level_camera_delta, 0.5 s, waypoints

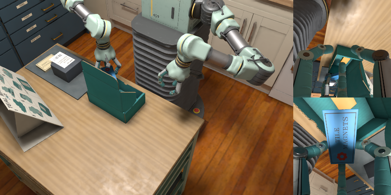R -194 907 922, 0 100 0, -97 0 25, 57, tips 0 -39 146, 33 17 146, -29 16 145. L 89 849 764, -25 97 7, 23 13 -96, 44, tips 0 30 146, 26 -15 147, -26 -15 146. Base. Camera 1031, -1 77 64, 100 1 0

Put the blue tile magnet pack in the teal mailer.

R528546420499484500485t501518495i485482493m504494498 L500500500500500500501i500500500m500500500 B500500500
